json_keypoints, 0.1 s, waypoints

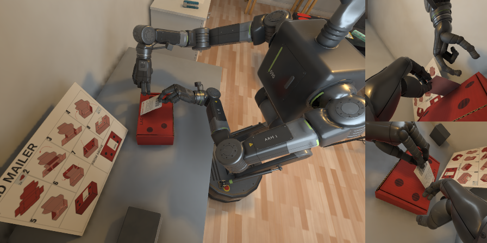R 560 -172 881, -3 -10 -99, 20 97 -11, 46, tips 15 16 125, 24 77 125, 6 78 125, -10 40 66, -21 39 60. L 505 -74 903, 88 14 -44, -46 9 -88, 0, tips 15 -42 124, 24 -54 126, 6 -54 125, -10 -42 58, -22 -41 53. Base. Camera 554 431 1503, -17 -54 -83, -98 15 10
{"right": {"points": [563.1, -160.1, 1000.2, 553.2, -204.6, 884.4, 566.4, -140.1, 877.4], "thumb": [15.1, 16.3, 124.7], "index": [23.8, 77.3, 125.2], "middle": [6.2, 77.8, 125.2], "ring": [-9.7, 40.2, 66.3], "little": [-21.2, 39.0, 59.8]}, "left": {"points": [398.7, -90.8, 956.0, 500.3, -73.3, 893.8, 509.5, -75.2, 911.5], "thumb": [14.7, -42.3, 124.4], "index": [23.9, -54.0, 125.7], "middle": [5.9, -54.5, 125.0], "ring": [-9.7, -41.8, 58.3], "little": [-21.5, -40.5, 52.8]}, "base": [0.0, 0.0, 0.000]}

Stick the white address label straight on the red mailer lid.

{"right": {"points": [566.4, -130.3, 997.5, 556.5, -175.2, 881.8, 569.6, -110.9, 874.6], "thumb": [15.2, 16.2, 124.7], "index": [23.9, 77.4, 125.6], "ring": [-10.5, 40.2, 65.9], "little": [-20.6, 38.8, 59.3]}, "left": {"points": [391.7, -89.6, 944.8, 492.8, -71.9, 881.9, 502.1, -73.9, 899.5], "thumb": [15.7, -47.2, 123.0], "index": [23.1, -50.7, 124.6], "middle": [6.4, -52.3, 124.1], "ring": [-9.8, -41.1, 58.2], "little": [-21.3, -40.6, 52.7]}, "base": [0.4, -0.2, 0.000]}
